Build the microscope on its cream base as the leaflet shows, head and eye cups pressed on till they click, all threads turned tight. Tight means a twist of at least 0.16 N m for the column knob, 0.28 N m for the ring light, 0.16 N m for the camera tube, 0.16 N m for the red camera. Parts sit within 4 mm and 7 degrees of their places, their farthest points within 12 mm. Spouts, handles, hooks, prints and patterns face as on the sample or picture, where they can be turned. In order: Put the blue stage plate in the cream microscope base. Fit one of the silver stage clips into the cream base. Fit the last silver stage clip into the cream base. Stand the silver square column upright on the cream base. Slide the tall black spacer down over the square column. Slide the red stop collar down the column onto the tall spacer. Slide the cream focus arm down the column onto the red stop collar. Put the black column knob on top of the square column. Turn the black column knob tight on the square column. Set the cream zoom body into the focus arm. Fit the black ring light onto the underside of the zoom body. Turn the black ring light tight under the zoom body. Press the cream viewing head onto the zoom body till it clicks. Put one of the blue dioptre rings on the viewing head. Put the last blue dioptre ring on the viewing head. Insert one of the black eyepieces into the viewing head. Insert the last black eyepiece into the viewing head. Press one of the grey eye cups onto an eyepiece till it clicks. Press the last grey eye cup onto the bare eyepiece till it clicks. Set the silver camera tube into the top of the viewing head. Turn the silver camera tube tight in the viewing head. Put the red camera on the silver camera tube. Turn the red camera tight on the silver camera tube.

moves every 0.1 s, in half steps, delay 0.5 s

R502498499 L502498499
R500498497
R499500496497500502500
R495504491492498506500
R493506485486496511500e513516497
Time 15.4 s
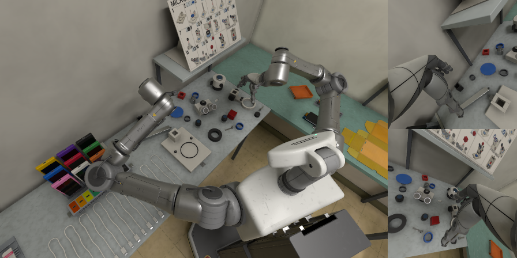C556 R575683424500600500464500593104t509490633i525612635m507613635r489613631e667655415 L462684400500600500536500407104t509510633i525388635m507387635r489387631e430678310

R490508480479496516500e516514495
R484506477474496522500e518520494
R481502472468496527500e524524492
R478496469465498533500e530530489
R477486467458500540500e532534485
R475474468452502545500e535534483
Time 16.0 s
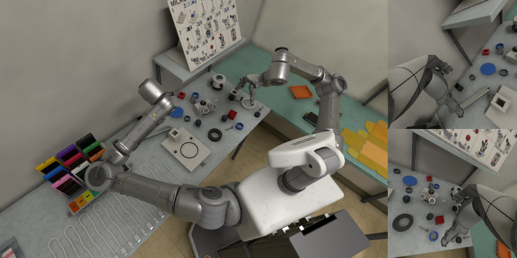C556 R574684422495600492462505592104t509490633i525612635m507613635r489613631e668657415 L462684400500600500536500407104t509510633i525388635m507387635r489387631e430678310

R476458473447504549500e539536482
R481442479442508553500e538532480
R488432484439510552500e537532479
R494426489438510551500e536530477
R498426491437508546500e528530481 L500498497
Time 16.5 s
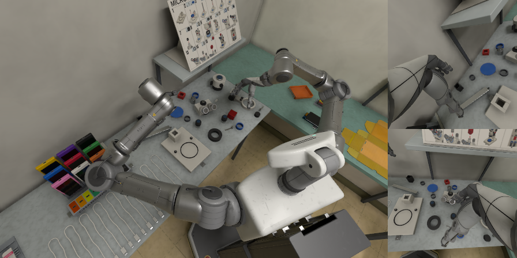C556 R567683414471589465456521588104t509490633i525612635m507613635r489613631e675663412 L462684400500600500536500407104t509510633i525388635m507387635r489387631e430678310

R503428490435504540500e519526485
R505434486436500535500e516522488
R504444482435494530500e511518491
R504452482433490524500e506518495
R503458490433490522500e499520498
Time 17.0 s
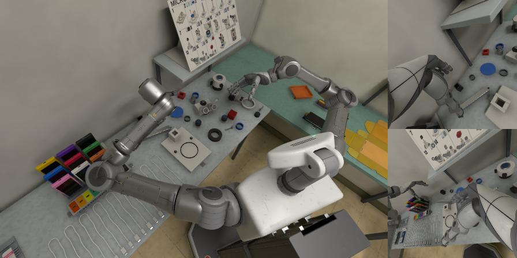C556 R561664407435532432446544572104t509490633i525612635m507613635r489613631e685670406 L462684400500600500536500407104t509510633i525388635m507387635r489387631e430679310

R502466499432490517500e497518500
R498474514428494515500e497512500
R493486533422500510500e502510499
R487494558414506504500e498508501
R480508584403514492500e498506501
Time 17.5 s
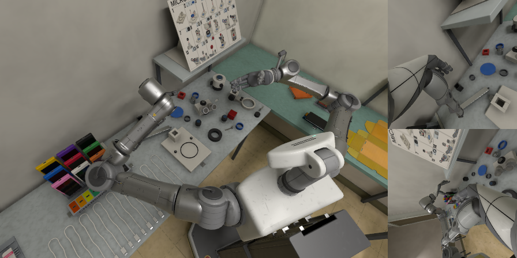C556 R561647404435476428432560542104t509490633i525612635m507613635r489613631e690674403 L462684400500600500536500407104t509510633i525388635m507387635r489387631e430679310

R472524608383520480500e497500502
R474546619365524471500
R485564614360526467500
R503574594364530469500
R519578574371532474500
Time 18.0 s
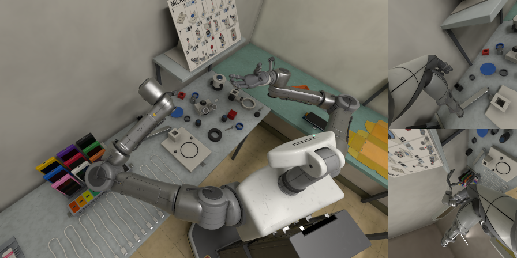C556 R560639413442428462424564496104t509490633i525612635m507613635r489613631e690677402 L462685399500600500536500407104t509510633i525388635m507387635r489387631e430679310

R532582554378534476500
R541584534383534480500
R548582513391536484500e503504498
R555580495398538483500e500518497
R556572481405538483500e499520498
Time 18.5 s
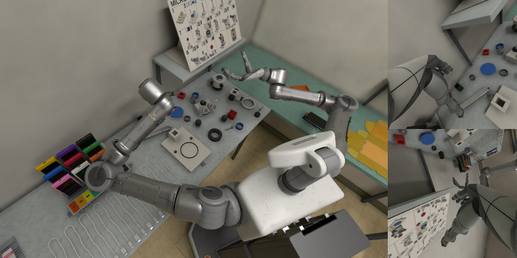C556 R555654447429457555430542442104t509490633i525612635m507613635r489613631e690677402 L462684400500600500536500407104t509510633i525388635m507387635r489387631e430678310

R556562471412538482500e497516500
R555556463421536483500e499514498
R551544458429534484500e499512498
R550536456438532482500e497512500
R545526457446528483500e496510501
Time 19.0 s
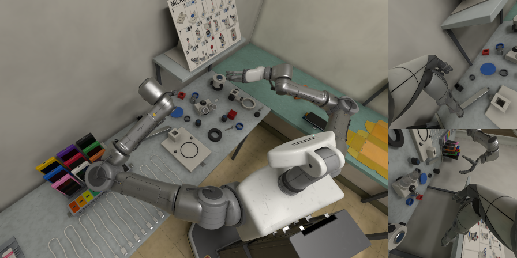C556 R569683456455553572412489453104t509490633i525612635m507613635r489613631e691679401 L462684400500600500536500407104t509510633i525388635m507387635r489387631e430678310

R539520459455524484500e502504499
R533514464462520487500e500502500
R528508471470518488500e498504501
R523506477477514490500e492510503
R516504482484510492500e492510503
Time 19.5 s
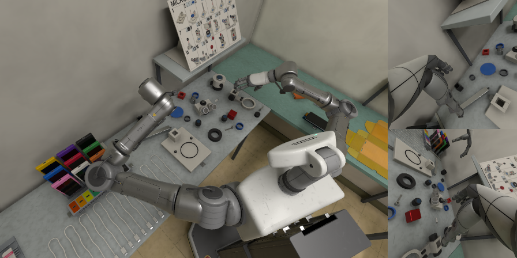C556 R583697445482592535402484490104t509490633i525612635m506613635r489613631e692683399 L462684400500600500536500407104t509510633i525388635m507387635r489387631e430678310

R510502490491506495500
hold
hold
R500498497
R500498497
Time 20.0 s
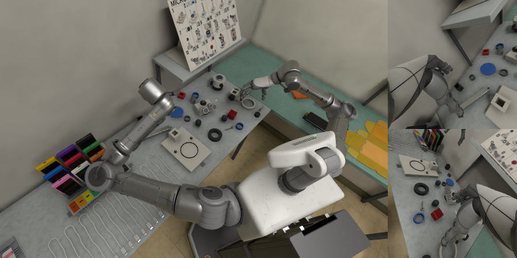C556 R593701435497600503401497513104t509490633i525612635m506613635r489613631e693684398 L462684400500600500536500407104t509510633i525388635m507387635r489387631e430678310

hold
hold
R500498497
R500496497
hold
R500498497
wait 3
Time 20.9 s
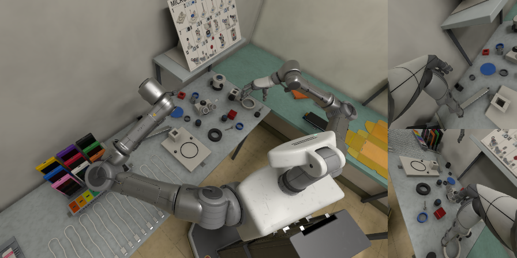C556 R594702434499600500401499515104t509490633i525612635m506613635r489613631e693684398 L462684400500600500536500407104t509510633i525388635m507387635r489387631e430678310

Lr500505501
Lr499529498
Li501500500r499563474
Lr501561447
Lr505534447
Lr502506469
Lr499501489
Lr500501495
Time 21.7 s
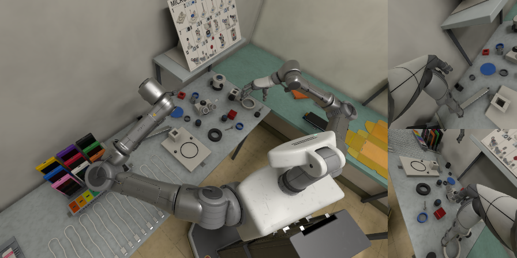C556 R593702434499600500401499515104t509490633i525612635m506613635r489613631e693684399 L462684400500600500536500407104t509510633i525388635m507387635r488397632e430678310

hold
Rr500495501
Rr499471498
Ri501500500r499437474
Rr501439447
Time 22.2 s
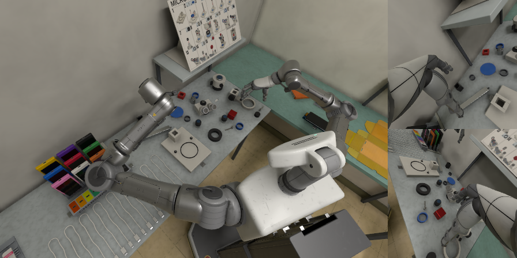C556 R593702434499600500401499515104t509490633i525612635m506613635r489613631e693684399 L462684400500600500536500407104t509510633i526388635m507387635r489456574e430678310

Rr505467447
Rr502494469
Rr499499489
Rr500499495
R496500498t500501500i500499500m500498500
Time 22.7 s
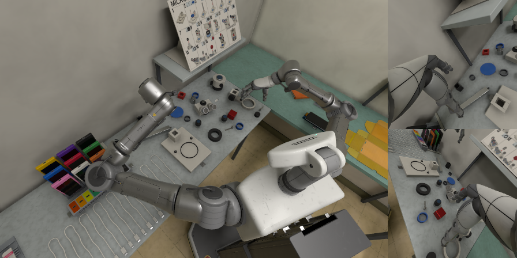C556 R593702434499600500401499515104t509490633i525612635m506613635r484562618e693684399 L462684400500600500536500407104t509510633i526388635m507387635r489457571e430678310

R483506501500500503500
R464512503501498504500m500499500
R441522508501498504500
R420526511501498504500
R407526514502498506500
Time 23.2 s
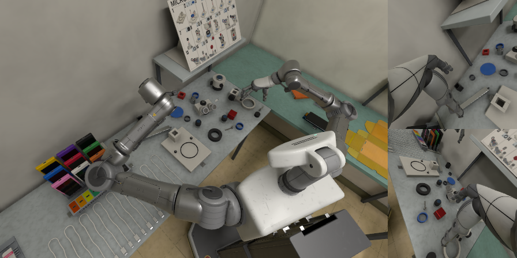C556 R593702434499600500401499515104t509490633i526612635m506613635r489543573e693684399 L462684400500600500536500407104t509510633i526388635m507387635r489457571e430678310

R402522518
R401518519502500503500
R401514519
R399508520
R398506522504498502500
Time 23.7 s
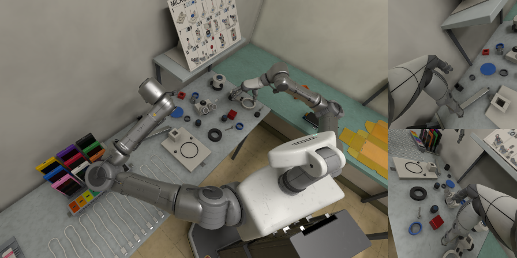C556 R578707436495600500401495514104t509491633i526611635m506611635r489544571e683690404 L462684400500600500536500407104t509510633i526388635m507387635r489457571e430678310

R398506522
R401512519504500505500
R403520515503500508500
R406532510503500508500
R410540504505500509500
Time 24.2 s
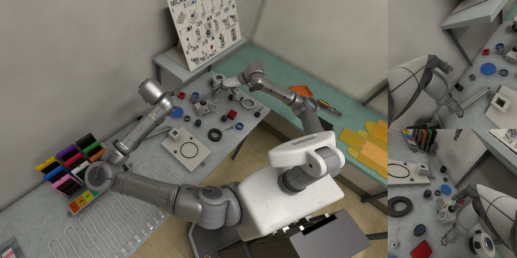C556 R551711442494600500401494513104t509491633i526611635m506611635r489544571e659696414 L462684400500600500536500407104t509510633i526388635m507387635r489457571e430678310

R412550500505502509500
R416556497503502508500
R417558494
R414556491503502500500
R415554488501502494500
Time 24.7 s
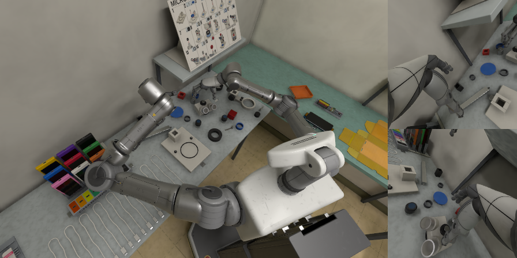C556 R524718447490600502401490512104t509491633i526611635m506611635r489544571e634698418 L462684399500600500536500407104t509510633i526388635m507387635r489457571e430678310

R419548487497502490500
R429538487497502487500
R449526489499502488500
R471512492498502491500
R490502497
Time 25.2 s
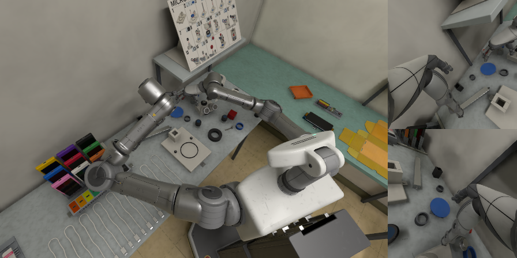C556 R500733446488599503402488513104t509491633i526611635m506611635r489544571e614704414 L462684399500600500537500407104t509510633i526388635m507387635r489457571e430678310

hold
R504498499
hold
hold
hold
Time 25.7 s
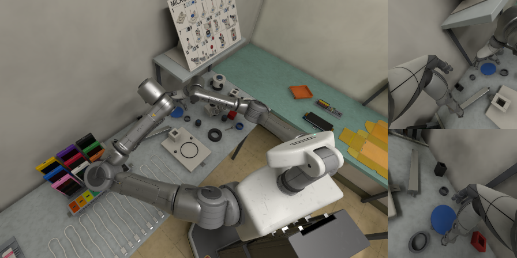C556 R486741443499600500401499514104t509491633i526611635m506611635r489544571e593700408 L462684399500600500536500407104t509510633i526388635m507387635r489457571e430678310

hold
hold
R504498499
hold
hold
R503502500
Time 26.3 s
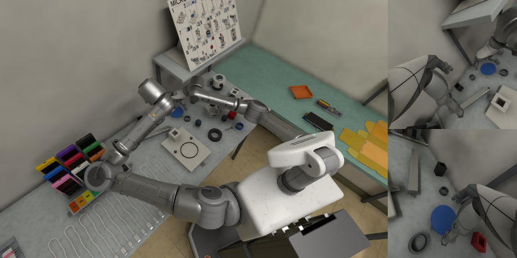C556 R486741443499600500401499515104t509491633i526611635m506611635r489544571e593700408 L462684399500600500536500407104t509510633i526388635m507387635r489457571e430678310

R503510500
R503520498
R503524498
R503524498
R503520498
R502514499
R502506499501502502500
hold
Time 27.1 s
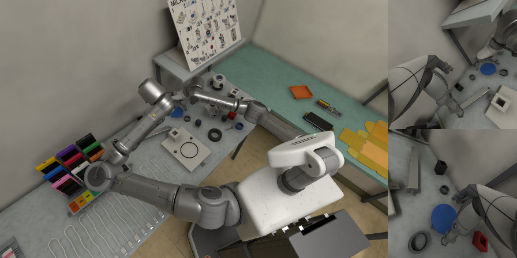C556 R486744444499600500401499515104t509491633i526611635m506611635r489544571e593701408 L462684399500600500536500407104t509510633i526388635m507387635r489457571e430678310

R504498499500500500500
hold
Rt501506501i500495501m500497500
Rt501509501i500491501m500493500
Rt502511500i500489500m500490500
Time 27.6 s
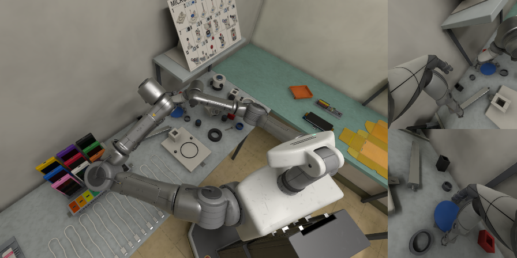C556 R486749444499600500401499515104t509491633i526611635m506611635r489544571e592704406 L462684399500600500536500407104t509510633i526388635m507387635r489457571e430678310

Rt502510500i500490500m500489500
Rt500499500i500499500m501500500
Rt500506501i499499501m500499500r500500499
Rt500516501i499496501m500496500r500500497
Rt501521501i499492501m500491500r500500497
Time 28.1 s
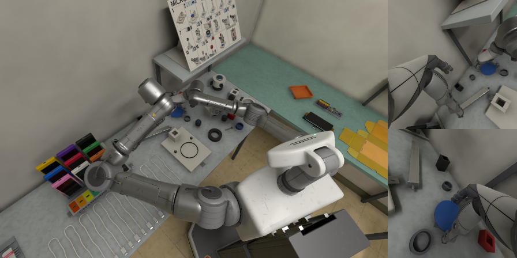C556 R486749444499600500401499515095t510496634i526606636m506608635r489544571e592704406 L462684399500600500536500407104t509510633i526388635m507387635r489457571e430678310

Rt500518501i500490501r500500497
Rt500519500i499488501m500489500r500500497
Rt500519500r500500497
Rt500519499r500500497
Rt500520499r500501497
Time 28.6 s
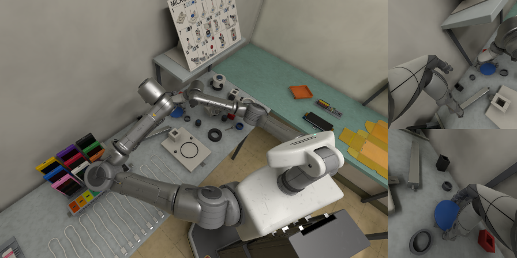C556 R486749444499600500401499515084t511502634i525602636m507602635r489544570e592704406 L462684399500600500536500407104t509510633i526388635m507387635r489457571e430678310

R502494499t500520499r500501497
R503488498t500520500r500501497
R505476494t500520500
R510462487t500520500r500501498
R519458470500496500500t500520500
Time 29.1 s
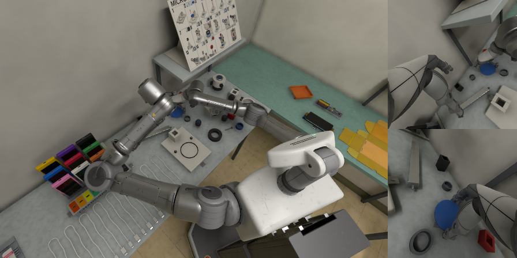C556 R486749444499600500401499515082t511503634i526601636m507601636r489544565e592704406 L462684399500600500536500407104t509510633i526388635m507387635r489457571e430678310

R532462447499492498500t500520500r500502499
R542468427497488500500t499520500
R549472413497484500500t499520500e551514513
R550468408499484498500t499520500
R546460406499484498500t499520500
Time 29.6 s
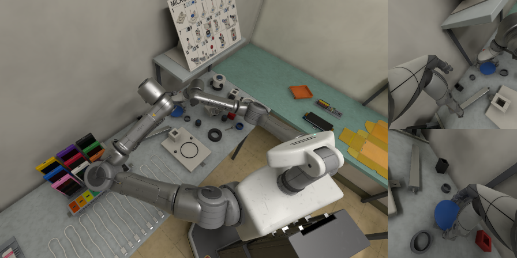C556 R486746443499600500401499515082t511503634i526601636m507601636r489545561e594703408 L462684399500600500536500407104t509510633i526388635m507387635r489457571e430678310

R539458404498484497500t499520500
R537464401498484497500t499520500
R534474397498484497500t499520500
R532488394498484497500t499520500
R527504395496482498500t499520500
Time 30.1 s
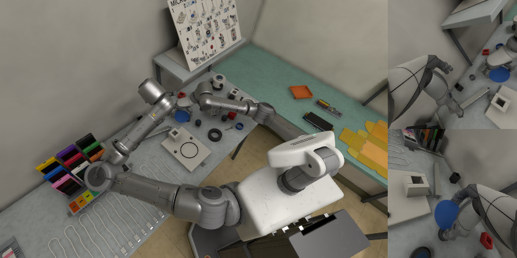C556 R497736424499600500400499504082t511502634i526601636m507601636r489547560e607707411 L462684399500600500536500407104t509510633i526388635m507387635r489457571e430678310

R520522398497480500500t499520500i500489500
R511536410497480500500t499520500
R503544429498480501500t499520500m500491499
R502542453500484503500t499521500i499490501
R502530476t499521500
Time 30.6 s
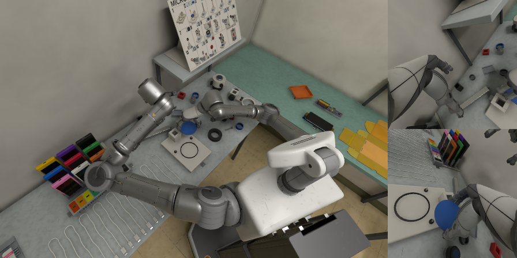C556 R506728397500600500400500490082t511502634i526601636m507601636r489547560e612708412 L462684399500600500536500407104t509510633i526388635m507387635r489457571e430678310

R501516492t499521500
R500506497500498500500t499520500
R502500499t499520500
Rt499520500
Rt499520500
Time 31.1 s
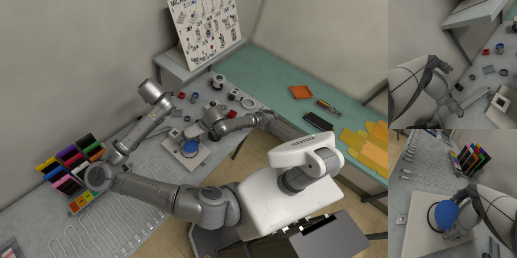C556 R508737376499600500404499473082t511502634i526601635m507600635r489547560e612717407 L462684399500600500536500407104t509510633i526388635m507387635r489457571e430678310

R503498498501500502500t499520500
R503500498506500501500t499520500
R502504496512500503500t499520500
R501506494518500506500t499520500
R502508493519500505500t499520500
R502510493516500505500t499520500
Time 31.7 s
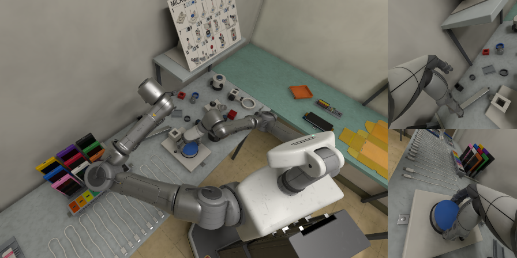C556 R508740375499600499404499472082t511502634i526601636m507601635r489547560e612718406 L462684399500600500536500407104t509510633i526388635m507387635r489457571e430678310

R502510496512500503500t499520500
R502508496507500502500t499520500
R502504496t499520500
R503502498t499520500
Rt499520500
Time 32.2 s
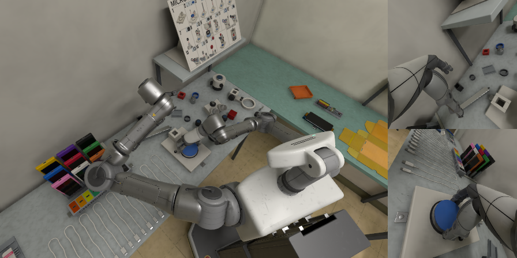C556 R508741375496599511404499472082t511502634i526601636m507601635r489547560e612719406 L462684399500600500536500407104t509510633i526388635m507387635r489457571e430678310

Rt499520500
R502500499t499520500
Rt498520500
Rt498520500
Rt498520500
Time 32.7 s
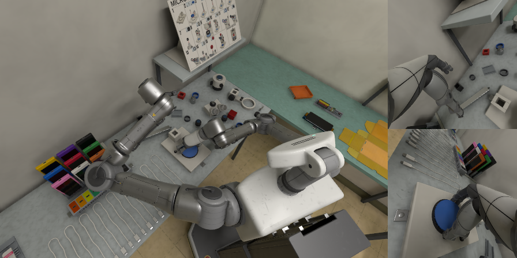C556 R507743375494598517404499472082t511502634i526601636m507601635r489547560e612721405 L462684399500600500536500407104t509510633i526388635m507387635r489457571e430678310

Rt498520500i498489501
R503500500t498520500m500491500
Rt498520500
Rt498520500
Rt498520500i499489501
Rt498520500
Rt499515501i499492501m500493500
Rt499505500i500497500m500498500
Rt500499500i500501500m500501500
hold
Ri500501500m500501500
Rt500499500i500501500m500501500
Rt500497500i500503500m500503500
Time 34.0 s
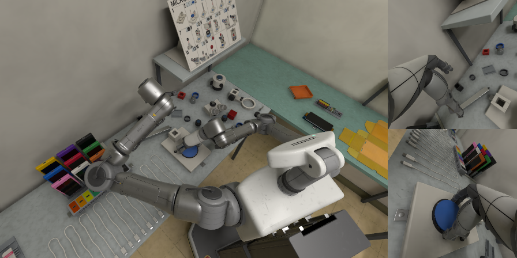C556 R507744375494598517404499472083t511502634i526601636m507601635r489547560e612721405 L462684399500600500536500407104t509510633i526388635m507387635r489457571e430678310

Rt499493500i499504501m500506500r500499503
Ri499508500m500506500r500497507
Ri500504500r500497507
Ri500500499r500498507
Ri500498500
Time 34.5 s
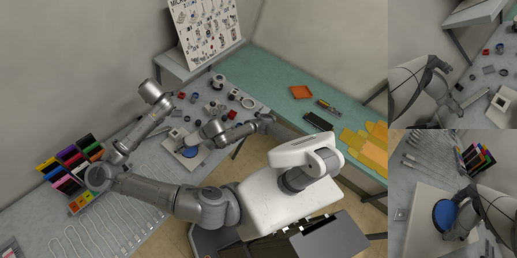C556 R507744375494598517404499472087t510500634i526604635m507603635r489547560e612721405 L462684399500600500536500407104t509510633i526388635m507387635r489457571e430678310

Rr500500503
R503490498
R506480501t500501500i500498500m500499500r500500501
R516474511t501505500i500494500m500495500
R530474522497498500500t501508500i500492500m500492500
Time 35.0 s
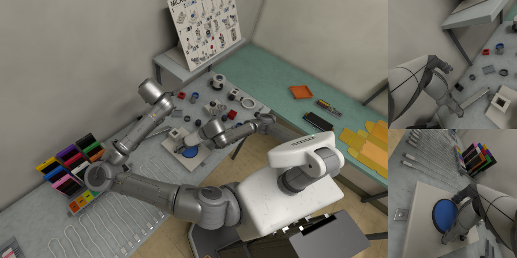C556 R507744375494598517404499472100t509493634i525610636m507609635r489544568e612721405 L462684399500600500536500407104t509510633i526388635m507387635r489457571e430678310

R552482541496494498500t502510500i500490500m500490500
R569492556495492496500t502510500i500490500m500489500
R579500563493494498500t502510500i500489500m500489500
R585504563493494498500t502510500i500490500m500489500
R588504564495492496500t502510500i500489500m500489500
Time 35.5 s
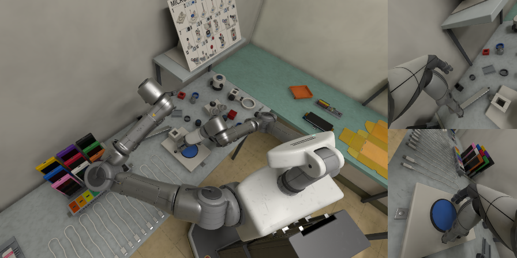C556 R509740376494598517404499472093t510496634i525604635m507606635r489544571e612719406 L462684399500600500536500407104t509510633i526388635m507387635r489457571e430678310

R586502562495492496500t502510500i500489500m500489500
R587502559495494496500t502510500i500489500m500489500
R591504558495494496500t502509500i500489500m500489500
R593504557496494498500t501509500i500495500m500495500
R591502556496494498500t500502500i500496500m500495500e582474484
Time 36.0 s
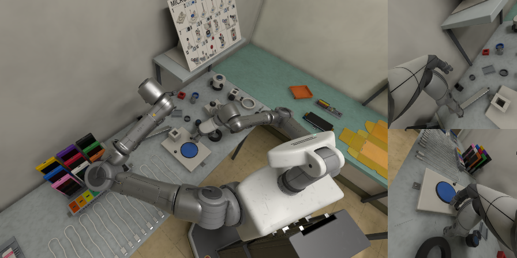C556 R526739390495599512406499466063t512511634i525590635m507591635r489544571e634714411 L462684400500600500536500407104t509510633i526388635m507387635r489457571e430678310

R592502553496494498500t500503500
R592502553496494498500t500499500m500499500
R592502553496494498500t500506499i500496499m500497499r500500499
R592502553496494498500t500501500i501500500m500499500r500500501
R591502556498496497500t500501500i500499500m500499500
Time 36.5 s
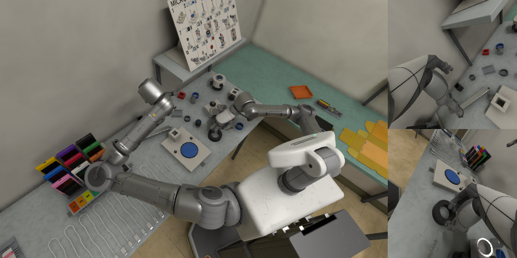C556 R553740408496600507409499460031t515526634i525573636m507574636r489544571e660705410 L462684399500600500536500407104t509510633i526388635m507387635r489457571e430678310

R590502557498496497500t500507499i500497500m500497499r500500499
R588500558496494498500t500501500i500501500m500501500r500500499
R590500560496494498500r499500500
R587500559497494500500r500500501
R585500560499494498500
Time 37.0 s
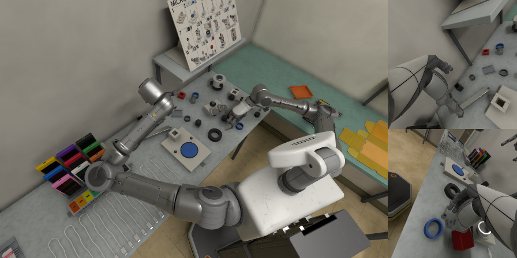C556 R578741422496600503411498455026t515529634i526571635m507571635r489543571e680697404 L462684400500600500536500407104t509510633i526388635m507387635r489457571e430678310

R586500562499494498500
R584498562497496500500
R578498561497496500500
R571498556497496500500
R553498542499496498500e482492516
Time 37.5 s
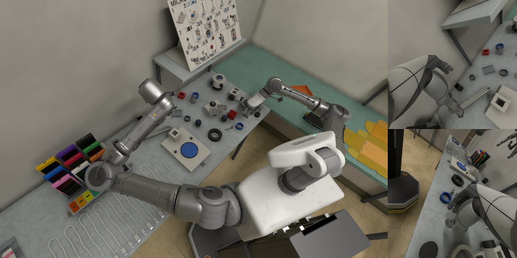C556 R602741438496600500414496450026t515530634i526572635m507572635r489543571e690691399 L462684400500600500536500407104t509510633i526388635m507387635r489457571e430678310

R532498525
R516498511
hold
R499498498
L500498497
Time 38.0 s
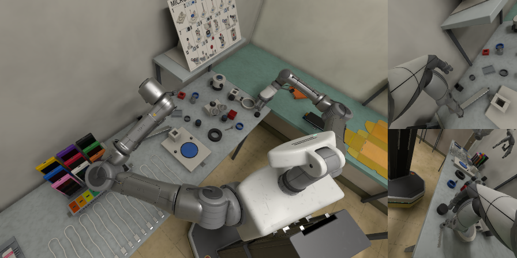C556 R623741454494600497416493447026t515530634i526572635m507572635r489544571e691690399 L462684400500600500536500407104t509510633i526388635m507387635r489457571e430678310

hold
hold
hold
hold
R498496497
hold
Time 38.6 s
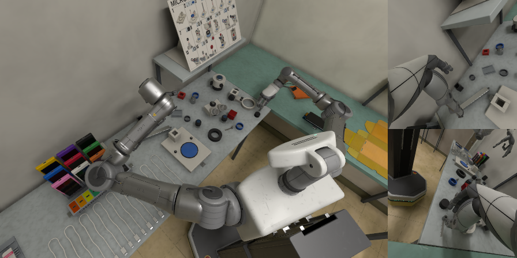C556 R626741457495600497416494446026t515530634i526572635m507572635r489544571e690688400 L462684400500600500536500407104t509510633i526388635m507387635r489457571e430678310

hold
R499498498
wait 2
R499506496
R499514496
R498524497
R498530497t500501500i500498500m500498500
R499530496t501504500i500495500m500495500
R500524497m500495500
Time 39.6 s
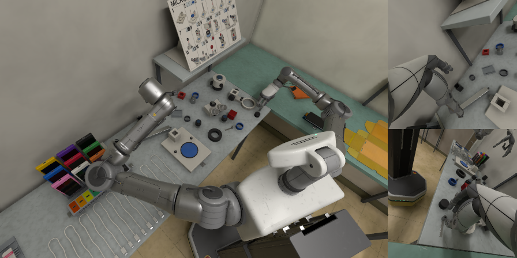C556 R625741457495600497416494446026t515530634i526572635m507572635r489544571e690688400 L462684400500600500536500407104t509510633i526388635m507387635r489457571e430678310

R500514497500500500500t501504500i500495500m500495500
R498506497t500503500i500495500m500495500
R498502497t500503500i500495500m500495500
Rt500503501i500495500m500495500
R500500497t500503501
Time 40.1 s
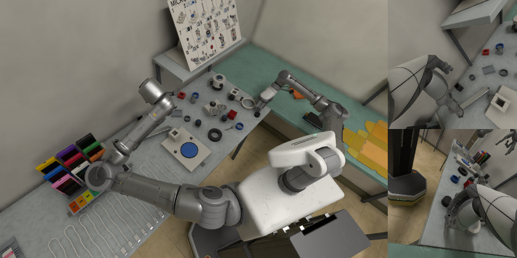C556 R625748457495600497416494446023t515531634i526570635m507570635r489544571e689692400 L462684400500600500536500407104t509510633i526388635m507387635r489457571e430678310

Rt501504500m500499500
Ri499498499m500498499
Rt501507497i499496498m500495497r500500498
Rt501511496i498493498m499493497r500500497
R500494497t501512496i499493498r500500497
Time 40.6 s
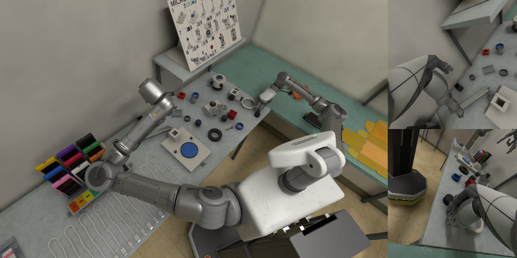C556 R625750457495600497416494446011t516535634i526563636m507563636r489544571e689693400 L462684399500600500536500407104t509510633i526388635m507387635r489457571e430678310

R500484497t501511497r500500497
R494468492500502500500t501511497r500500497
R483454485499504498500t500511497r500500497
R463450473500508497500t500511497r500500497
R442456459502512496500t500510497r500501497e507480499
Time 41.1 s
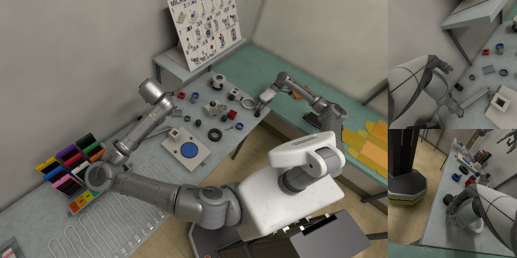C556 R625750457495600497416494446006t517539634i526561635m507561635r489544570e689693400 L462684400500600500536500407104t509510633i526388635m507387635r489457571e430678310

R425466447499516496500t500510496r500501497e504488499
R415472440499518496500t500510497r500501497e495492506
R409480439498518497500t500510497r500501498
R408482440499518498500t500510497
R406486441500518500500t500511497r500502499
